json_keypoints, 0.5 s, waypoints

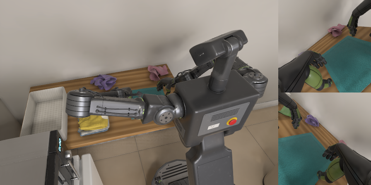R 362 75 982, 9 17 -98, 94 31 14, 47, tips 15 16 124, 21 77 126, 4 78 125, -12 78 121, -28 81 109. L 360 281 982, 9 -17 -98, -94 30 -14, 47, tips 15 -16 124, 21 -78 126, 4 -78 125, -12 -78 122, -27 -80 109. Base. Camera -444 442 1863, 68 -19 -71, -29 -95 -3
{"right": {"points": [351.6, 54.6, 1100.0, 330.9, 64.6, 977.7, 393.4, 85.5, 986.9], "thumb": [15.3, 16.1, 124.2], "index": [20.8, 77.5, 125.6], "middle": [3.9, 77.8, 125.0], "ring": [-12.1, 78.4, 121.4], "little": [-28.1, 80.6, 109.2]}, "left": {"points": [349.4, 301.6, 1099.8, 328.1, 290.9, 977.5, 391.5, 270.8, 986.6], "thumb": [14.8, -15.7, 124.2], "index": [21.1, -77.7, 125.5], "middle": [3.9, -78.0, 124.9], "ring": [-12.5, -78.0, 121.7], "little": [-27.2, -80.2, 109.2]}, "base": [0.0, 0.0, 0.000]}

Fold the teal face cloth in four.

{"right": {"points": [366.3, 45.1, 1073.8, 340.9, 64.7, 953.5, 407.3, 61.7, 957.3], "thumb": [15.1, 16.1, 124.2], "index": [20.8, 77.3, 125.5], "middle": [4.5, 78.7, 125.2], "ring": [-12.0, 78.5, 121.3], "little": [-28.0, 80.7, 109.2]}, "left": {"points": [390.9, 279.6, 1070.5, 360.1, 265.6, 950.5, 426.5, 255.0, 953.6], "thumb": [14.7, -15.1, 124.9], "index": [21.1, -78.5, 125.3], "little": [-27.2, -80.3, 109.2]}, "base": [-0.1, 0.0, 0.000]}
